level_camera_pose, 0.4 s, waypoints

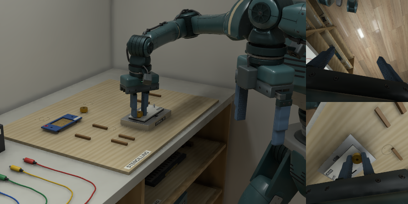R -31 513 1326, -1 100 1, -87 0 -50, 24. L 201 322 779, 0 100 0, 37 0 -93, 110. Base. Camera 567, 1 34 94, 100 -2 0
R492628582499600501413500450024 L550580445500600500537500407110 B500500500

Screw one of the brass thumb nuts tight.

R493628582499600501413499451036
